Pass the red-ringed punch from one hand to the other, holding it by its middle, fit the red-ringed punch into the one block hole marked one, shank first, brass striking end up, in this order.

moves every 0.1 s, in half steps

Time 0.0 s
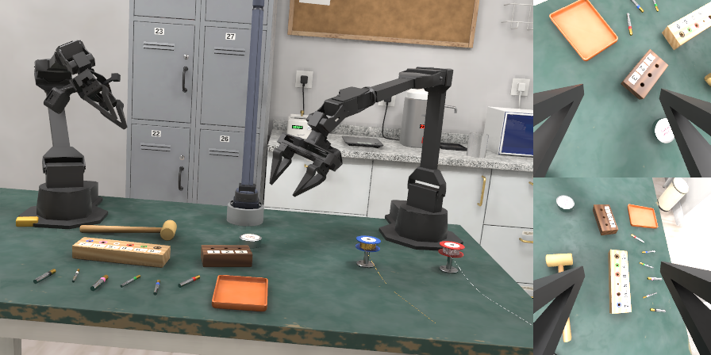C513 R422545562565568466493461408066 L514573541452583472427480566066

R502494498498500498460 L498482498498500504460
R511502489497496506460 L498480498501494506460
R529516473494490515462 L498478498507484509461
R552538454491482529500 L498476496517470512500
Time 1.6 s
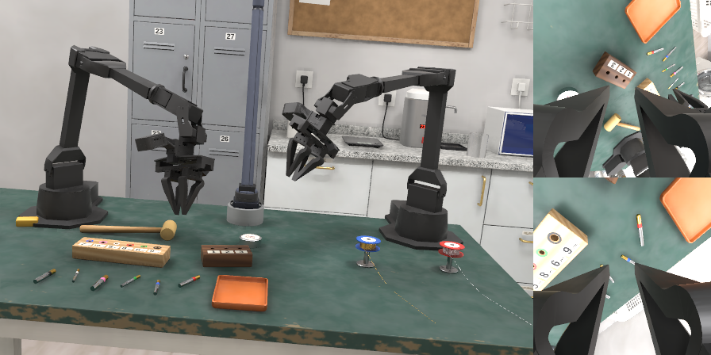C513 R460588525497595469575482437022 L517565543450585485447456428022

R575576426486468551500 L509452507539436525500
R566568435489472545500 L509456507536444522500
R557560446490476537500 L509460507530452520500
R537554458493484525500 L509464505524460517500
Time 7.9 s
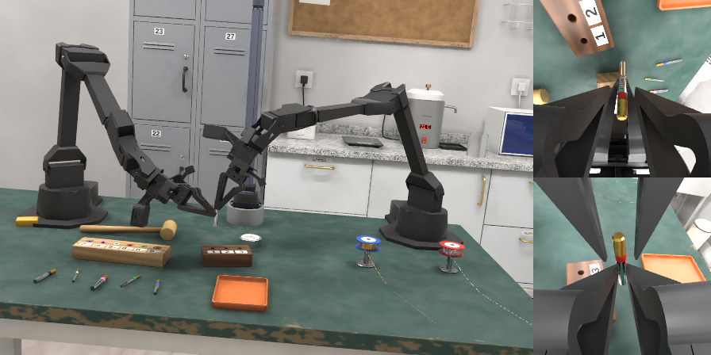C513 R476585530587544478488476404007 L479582534451586486495481402022

hold
L492484501498498504478
hold
hold
hold
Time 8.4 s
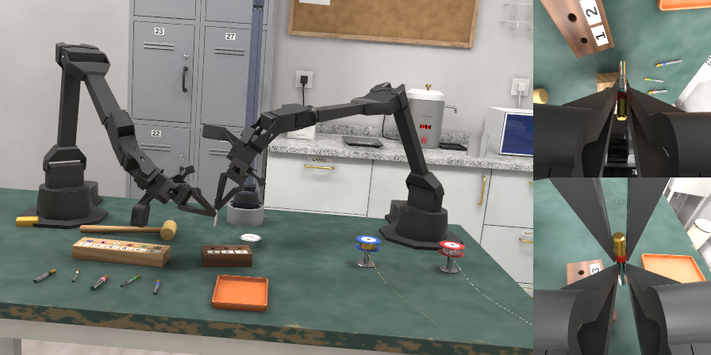C513 R476585530587545478489476404007 L479582535451586485496481402007

hold
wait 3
R502464504495500493513
hold
L494484499
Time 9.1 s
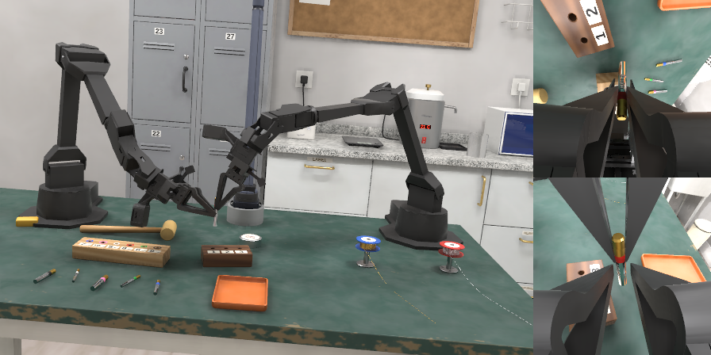C513 R476585530587544478488476404015 L479582535451586485496481402007

hold
R491460507
R473454511
R445446520496500496500 L493478505501496506500
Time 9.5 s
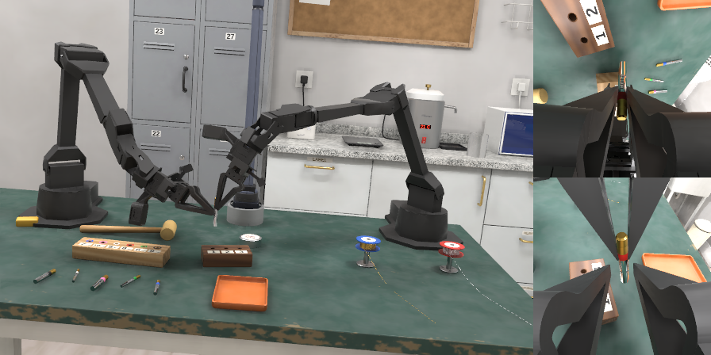C513 R475585531587544478488476404020 L479583535451586485496481402007

R422438527 L492468513505490511500
R407434537 L491464525511480513500
R402436549496500496500 L490466537516474514500
R403440555496500498500 L487464543516472516500
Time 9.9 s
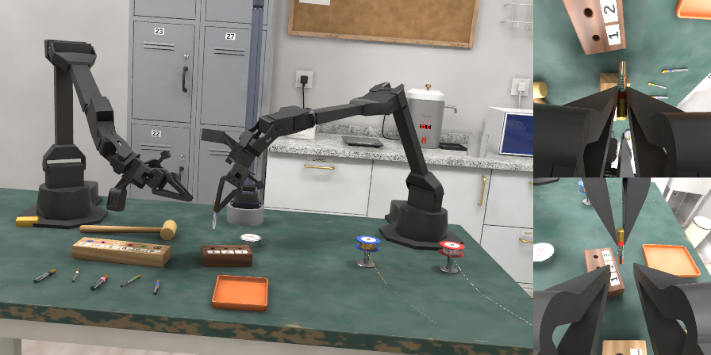C513 R461578537587545479488477403020 L479585538451586487507490401007

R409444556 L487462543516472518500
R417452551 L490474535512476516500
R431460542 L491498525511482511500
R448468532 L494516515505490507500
